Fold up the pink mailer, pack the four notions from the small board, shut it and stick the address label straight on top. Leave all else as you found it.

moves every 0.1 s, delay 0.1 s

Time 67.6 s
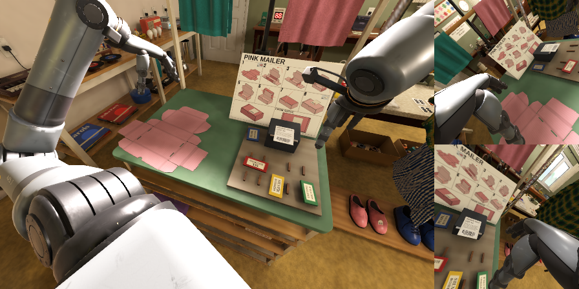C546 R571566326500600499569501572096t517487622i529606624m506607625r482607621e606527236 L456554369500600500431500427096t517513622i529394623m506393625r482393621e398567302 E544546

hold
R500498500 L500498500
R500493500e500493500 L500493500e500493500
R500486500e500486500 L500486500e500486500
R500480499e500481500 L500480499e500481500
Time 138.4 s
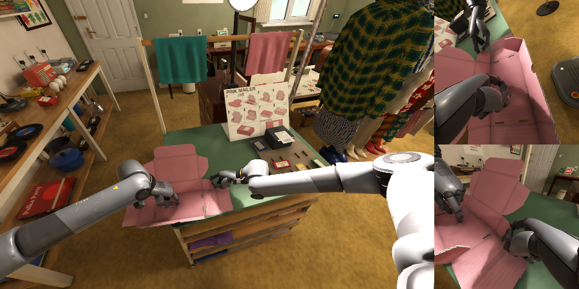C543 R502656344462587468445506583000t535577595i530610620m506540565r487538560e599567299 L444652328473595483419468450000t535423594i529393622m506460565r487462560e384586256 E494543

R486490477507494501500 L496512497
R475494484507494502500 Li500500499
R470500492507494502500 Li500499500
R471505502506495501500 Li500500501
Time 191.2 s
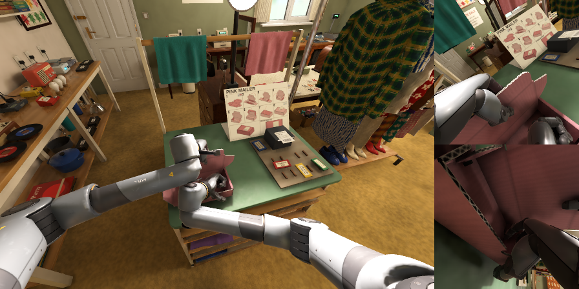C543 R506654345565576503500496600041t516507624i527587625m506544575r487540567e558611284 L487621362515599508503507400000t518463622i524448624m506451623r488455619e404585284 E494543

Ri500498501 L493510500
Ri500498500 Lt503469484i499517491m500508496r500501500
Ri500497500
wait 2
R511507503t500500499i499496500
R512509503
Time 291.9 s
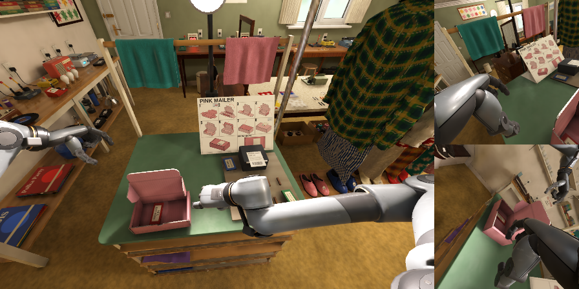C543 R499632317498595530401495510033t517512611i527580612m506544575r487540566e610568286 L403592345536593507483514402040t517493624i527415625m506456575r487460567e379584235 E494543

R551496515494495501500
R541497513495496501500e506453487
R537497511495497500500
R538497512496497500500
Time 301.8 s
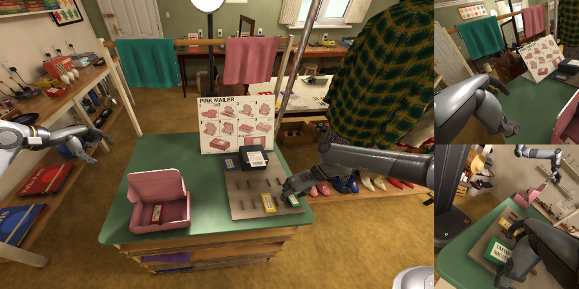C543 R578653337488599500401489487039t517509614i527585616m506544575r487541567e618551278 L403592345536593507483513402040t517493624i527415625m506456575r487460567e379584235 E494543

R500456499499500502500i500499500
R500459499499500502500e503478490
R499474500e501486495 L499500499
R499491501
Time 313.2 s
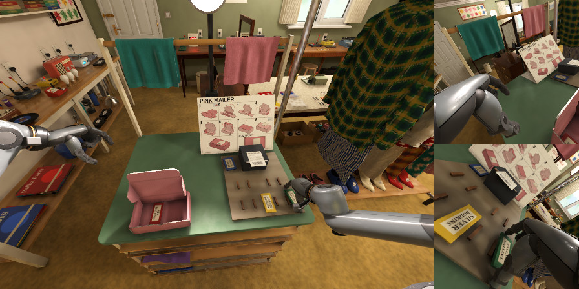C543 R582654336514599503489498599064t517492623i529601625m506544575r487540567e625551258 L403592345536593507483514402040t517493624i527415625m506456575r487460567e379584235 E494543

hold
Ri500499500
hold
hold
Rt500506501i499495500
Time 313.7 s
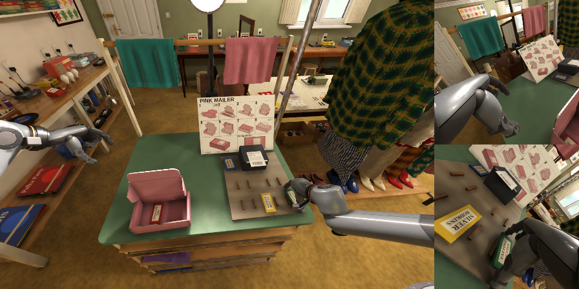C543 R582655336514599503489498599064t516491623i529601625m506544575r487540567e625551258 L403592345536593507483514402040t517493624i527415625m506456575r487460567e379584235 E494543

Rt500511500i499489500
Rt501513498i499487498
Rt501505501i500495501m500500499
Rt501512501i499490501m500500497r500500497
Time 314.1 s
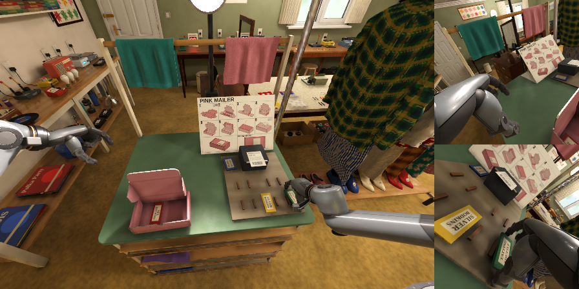C543 R582654336514599503489498599055t516497623i528594624m506544575r487540567e625551258 L403592345536593507483514402040t517493624i527415625m506456575r487460567e379584235 E494543

Rt501514501i499489501
Rt501515499i499489499m500500497r500500497
R501503500500500500500t501515499i499488499m500500497r500500497
Ri499487500m500500497r500500497
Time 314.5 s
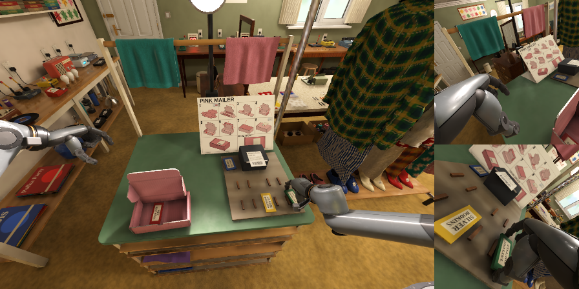C543 R582654336513599503489498599049t516501623i528590625m506544572r487540564e625551258 L403592345536593507483514402040t517493624i527415625m506456575r487460567e379584235 E494543

R501503500t502514500i499486500m500500497r500500497
hold
Ri499486500m500500497r500500497
hold
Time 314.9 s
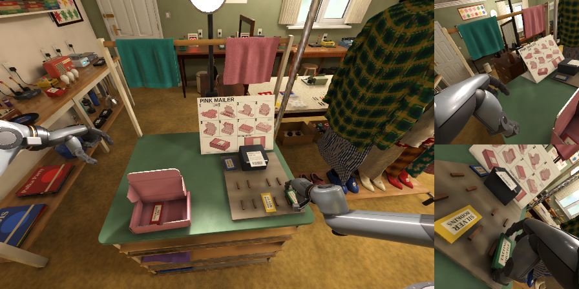C543 R582654336513599503489498599048t516502623i528590624m506544568r487540560e625551258 L403592345536593507483514402040t517493624i527415625m506456575r487460567e379584235 E494543

hold
Rm500500497r500501499
hold
hold
Rm500501499r500501499
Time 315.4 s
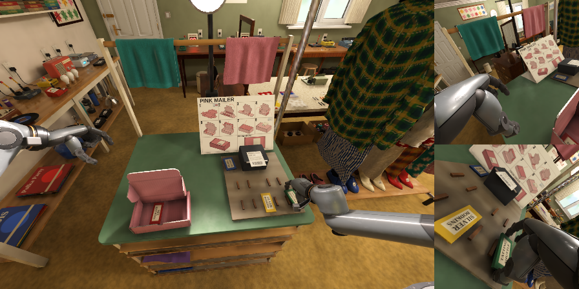C543 R582654336513599503489498599048t516502623i528590624m506544564r487541558e625551258 L403592345536593507483514402040t517493624i527415625m506456575r487460567e379584235 E494543

hold
hold
R500496500
R500489500
R500476501
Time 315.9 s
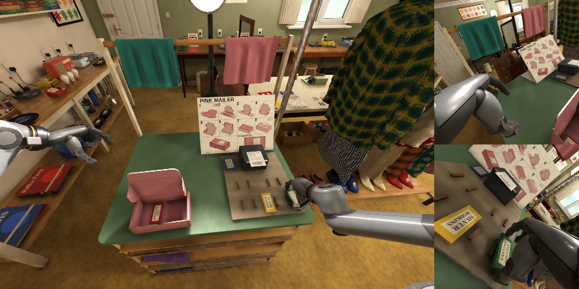C543 R582653336514599503489498599049t516503623i528590624m506545563r487542557e625550258 L403592345536593507483514402040t517493624i527415625m506456575r487460567e379584235 E494543

R498466500
R490462497500497500500
R479466494501492499500
R461479490502486498500
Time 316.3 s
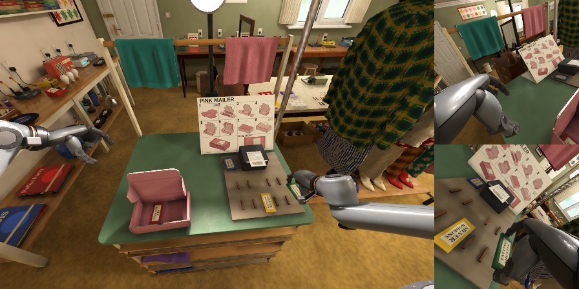C543 R579639336513599504486498599049t516503623i528590624m506545563r487542557e625540255 L403592345536593507483514402040t517493624i527415625m506456575r487460567e379584235 E494543

R446492487502482498500
R439497486502480498500
R437497485503478498500
R437497485503478499500e497532520
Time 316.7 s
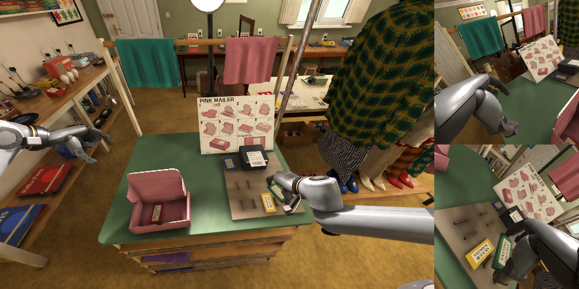C543 R556635330515598512459495591048t516503623i528590624m506545563r487542557e625543257 L403592345536593507483514402040t517493624i527415625m506456575r487460567e379584235 E494543

R437497485502479499500e491534527
R437497485503479498500
R438498485503479498500
R438498485502479498500
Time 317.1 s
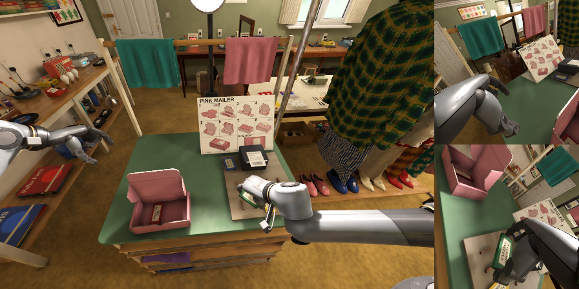C543 R528634324512597520432493573048t516503623i528590624m506545563r487542557e622559268 L403592345536593507483514402040t517493624i527415625m506456575r487460567e379584235 E494543

R438497485502479498500e472531537
R438497485503479499500e467526538
R438498485503479499500e462523538
R438500486502482499500e456523536
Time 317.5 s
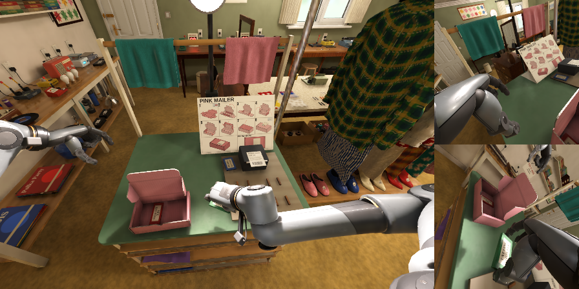C543 R501633318508596527412493548048t516503623i528590624m506545563r487542557e610573284 L403592345536593507483513402040t517493624i527415625m506456575r487460567e379584235 E494543

R438502486501485499500e450521533
R438504486501487499500e446519529
R438505487502488499500e444516525
R440505488502488500500e444511520
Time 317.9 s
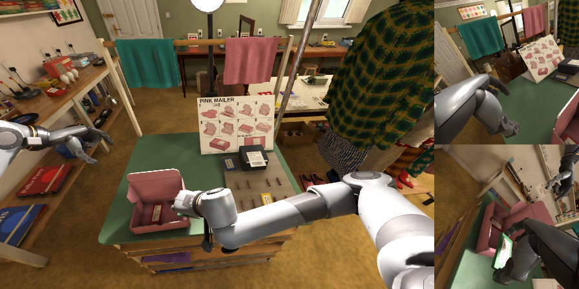C543 R473634313504595531404495527048t516503623i528590624m506545563r487542557e588582299 L403592345536593507483513402040t517493624i527415625m506456575r487460567e379584235 E494543

R443505492501489500500
R453505503500493500500t503513500r500501500
R463505516500497501500
R471506526
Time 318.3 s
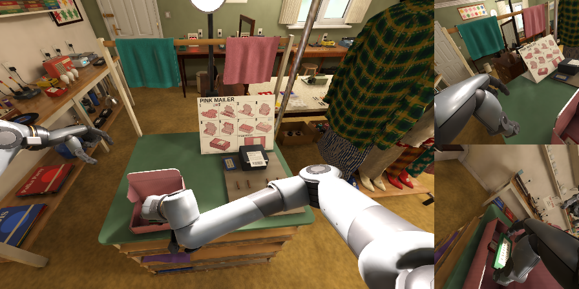C543 R451636312501594533401496514049t516503623i528590624m506545563r486542557e565585306 L403592345536593507483514402040t517493624i527415625m506456575r487460567e379584235 E494543

R477509528
R486518521500500501500
R496528511
R501531505
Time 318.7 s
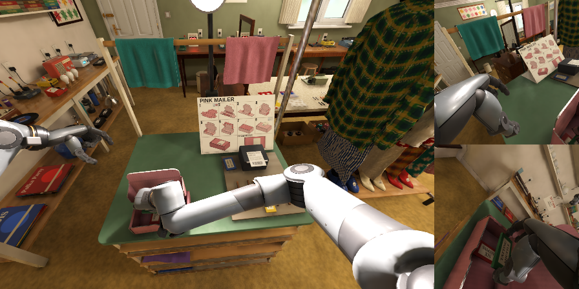C543 R442643321500594533401496513049t517502623i528590624m506545563r486543557e555586307 L403592345536593507483514402040t517493624i527415625m506456575r487460567e379584235 E494543

R501528503e498510493
R501522502
R501515502
R501508500
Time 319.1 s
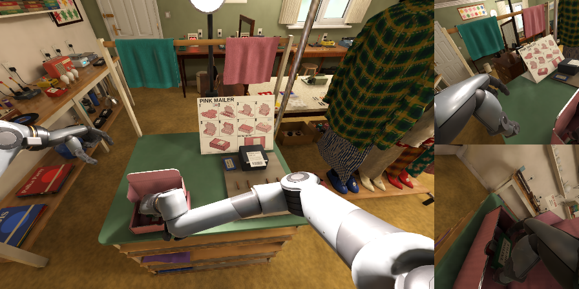C543 R442654322500594533401495513049t517502623i528590624m506545563r486543557e554590304 L403592345536593507483514402040t517493624i527415625m506456575r487460567e379584235 E494543

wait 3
Rt500506500i499493500
Rt500501500i500499500
Rt500499500i500501500
Rt500498501i500501501
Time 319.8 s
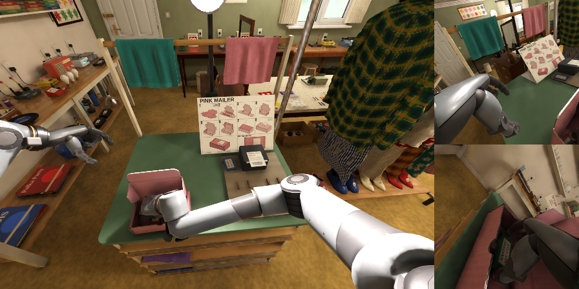C543 R442655322500594533401495513049t517502623i528592624m506545563r486543557e554591303 L403592345536593507483514402040t517493624i527415625m506456575r487460567e379584235 E494543

Rt500497501i500501501
Rt500497500i500502500
Rt500496500i500504500m500499504r500499504
Rm500500506r500498506
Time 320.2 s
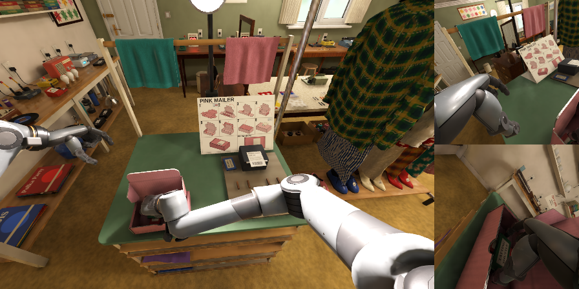C543 R442655322500594533401495513054t516499624i528594625m506545563r486543557e554591303 L403592345536593507483514402040t517493624i527415625m506456575r487460567e379584235 E494543

Ri500502500m500500506r500498507
Rm500500506r500499505
Rm500500505r500500504
Rm500499504
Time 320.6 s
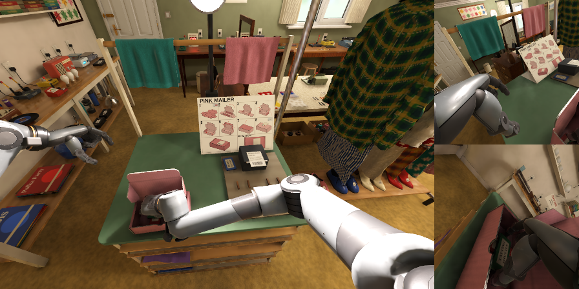C543 R442655322500594533401495513058t516496623i528597625m506544570r487540564e554591303 L403592345536593507483514402040t517493624i527415625m506456575r487460567e379584235 E494543

Rr500500502
hold
R500491497m500500501
R501475492
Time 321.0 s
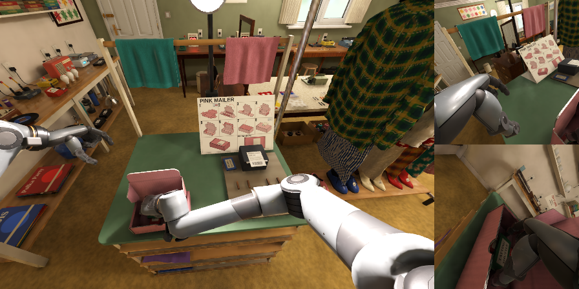C543 R442655322500594533401495513058t516496623i528597625m506544574r487541567e554591303 L403592345536593507483514402040t517493624i527415625m506456575r487460567e379584235 E494543

R505465486
R509464481
R519470477
R535478475e532492501
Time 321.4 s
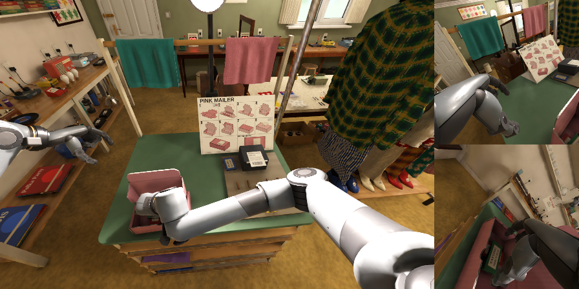C543 R445640315499594533401495513058t516496623i528597625m506544575r487541567e558588306 L403592345536593507483514402040t517493624i527415625m506456575r487460567e379584235 E494543

R549485482e546490497
R558491497e556486492
R562494509e562480487
R563495514e562474482
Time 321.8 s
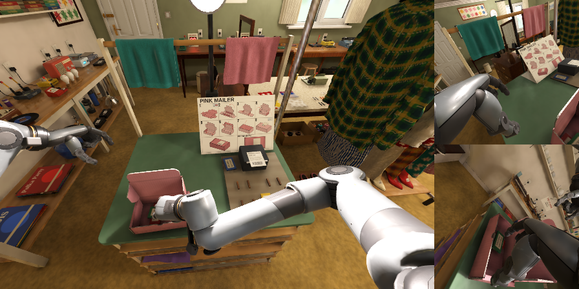C543 R466634310499594533401494513058t516496623i528597625m506544575r487541567e576584304 L403592345536593507483514402040t517493624i527415625m506456575r487460567e379584235 E494543

R558494518500503499500e555472479
R550493524499508499500
R540491534499515500500
R529489543499523500500
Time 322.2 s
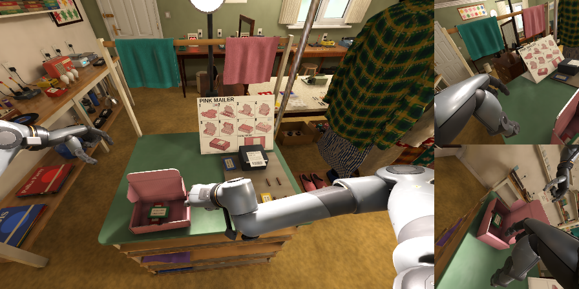C543 R489631319502595532402495521058t516496623i528597625m506544575r487541567e599572295 L403592345536593507483514402040t517493624i527415625m506456575r487460567e379584235 E494543

R521488550499528500500
R518488552499529500500e493498507
R517491552500530500500e489498511
R518494553500530500500e486501512
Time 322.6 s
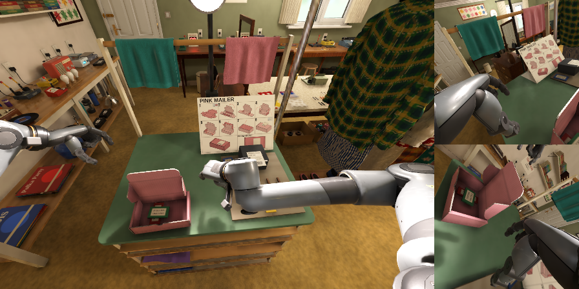C543 R500626340514595528419495558058t516496623i528597625m506544575r487541567e602570294 L403592345536593507483514402040t517493624i527415625m506456575r487460567e379584235 E494543

R518498553500529500500
R518500553500529500500
R518501553500529500500
R518501553500529500500
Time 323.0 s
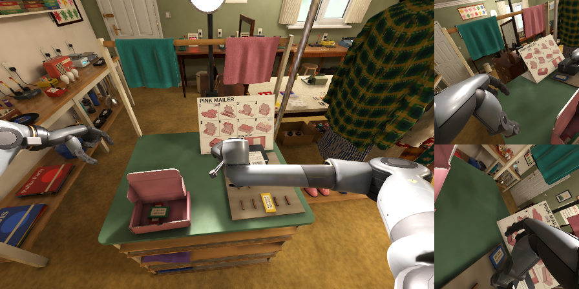C543 R508625363524595518452495587058t516496623i528597625m506544575r487541567e595571300 L403592345536593507483514402040t517493624i527415625m506456575r487460567e379584235 E494543

R516502550500528500500e472503515
R514502543500524501500e473501514
R510500530501516500500
R505500513501507500500
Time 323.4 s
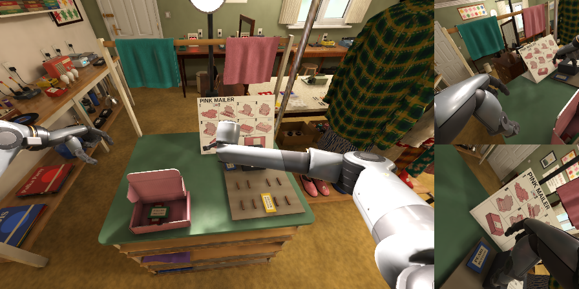C543 R515626382528596507488496599058t516496623i528597625m506544575r487541567e584573306 L403592345536593507483514402040t517493624i527415625m506456575r487460567e379584235 E494543

R501500502501502500500
hold
hold
hold
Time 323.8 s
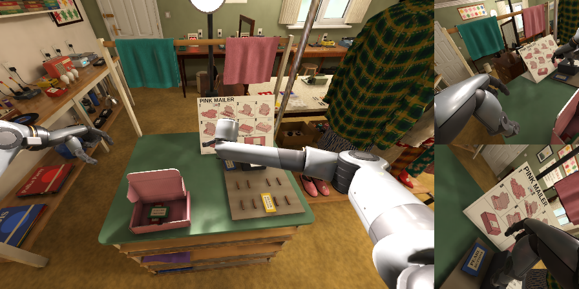C543 R516626384528596507491495600058t516496623i528597625m506544575r487541567e581573307 L403592345536593507483514402040t517493624i527415625m506456575r487460567e379584235 E494543

hold
R500500501
R500500501
hold
